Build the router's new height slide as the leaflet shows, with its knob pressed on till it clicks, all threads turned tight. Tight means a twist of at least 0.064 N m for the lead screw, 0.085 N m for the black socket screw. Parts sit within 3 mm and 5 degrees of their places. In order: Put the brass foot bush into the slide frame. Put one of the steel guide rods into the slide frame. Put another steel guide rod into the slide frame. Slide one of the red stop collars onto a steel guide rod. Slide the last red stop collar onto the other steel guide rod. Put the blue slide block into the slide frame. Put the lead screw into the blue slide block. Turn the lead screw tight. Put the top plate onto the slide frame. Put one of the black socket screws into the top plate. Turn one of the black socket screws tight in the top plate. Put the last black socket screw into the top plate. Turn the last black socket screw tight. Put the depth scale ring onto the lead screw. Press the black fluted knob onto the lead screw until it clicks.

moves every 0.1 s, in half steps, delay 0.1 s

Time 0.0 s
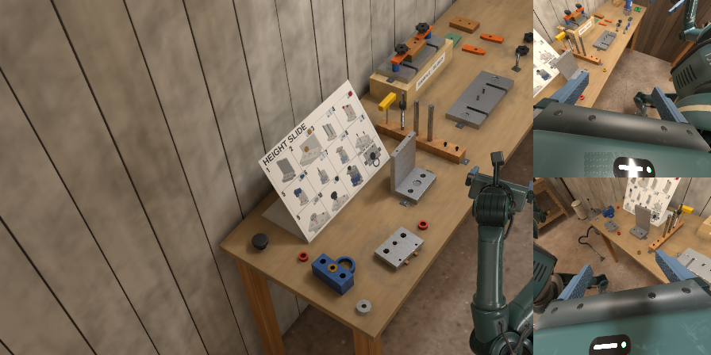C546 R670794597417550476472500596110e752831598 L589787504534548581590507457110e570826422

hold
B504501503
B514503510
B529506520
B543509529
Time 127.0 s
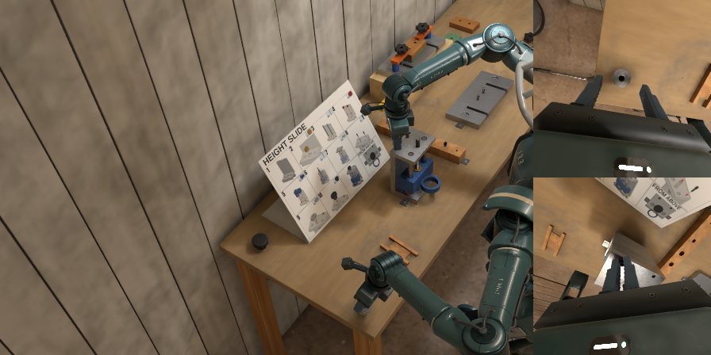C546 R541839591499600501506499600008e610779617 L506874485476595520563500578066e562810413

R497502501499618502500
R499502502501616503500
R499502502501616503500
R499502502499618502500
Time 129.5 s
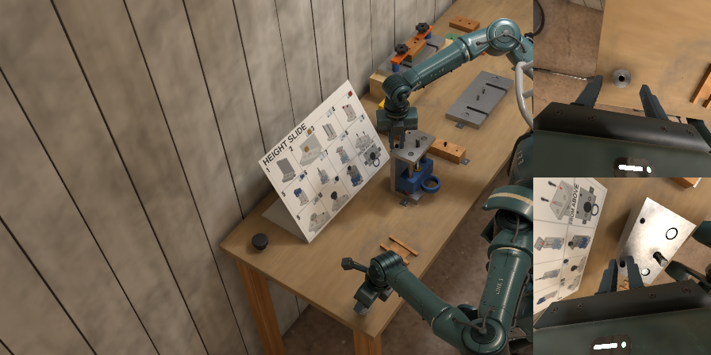C546 R541839591499600501600501504017e611771612 L506875485476595520563500578066e562810413

R501500498501382498500
R500500500501384498500e498516512
R500500500501384498500
R500498500501384498500
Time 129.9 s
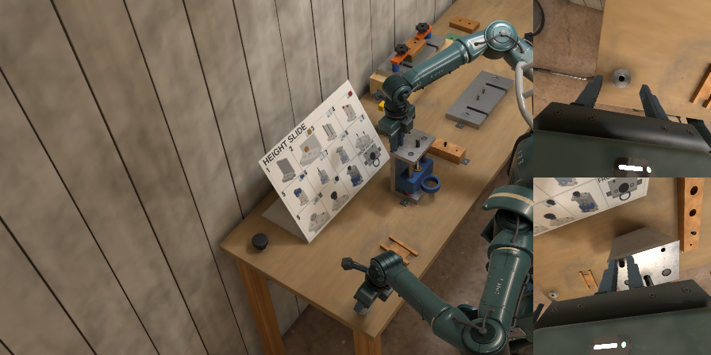C546 R541839591499600502571500570017e611775615 L506874485476595520563500578066e562810413

R500500500501384498500
R500500500501384498500
R501502498501384498500
R501500498501382498500
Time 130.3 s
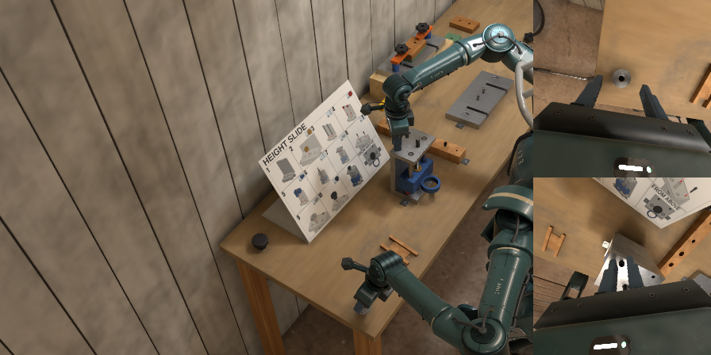C546 R541839591499600502485498599017e611780618 L506875485476595520563500578066e562810413

R500500500501384498500e498514506
R500500500501384498500
R500500500501384498500
R498500499499384497500
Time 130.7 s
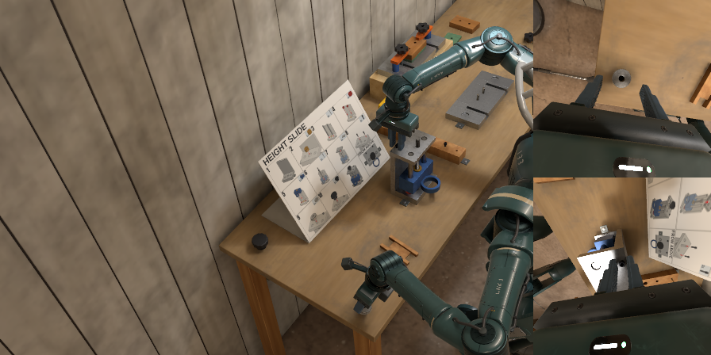C546 R541839591498600502417498556017e610783619 L506875485476595520563500578066e562810413

R500500500501384498500
R500500500501382498500
R500498500501382498500e497508501
R500500500501384498500
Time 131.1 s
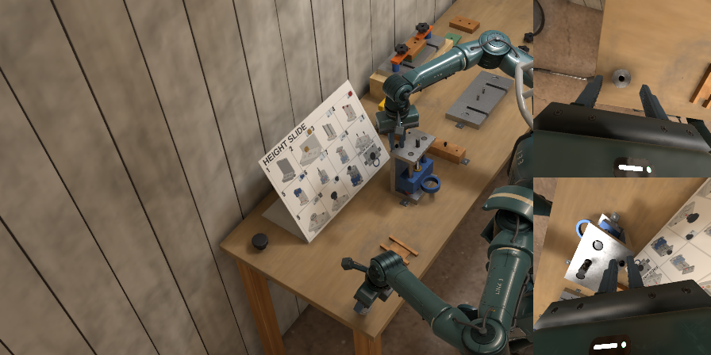C546 R541839591498600501401498486017e610787621 L506874485476595520563500578066e562810413

R498500499501384498500
R500500500501382498500
R501500498501382498500
R500500500503384499500
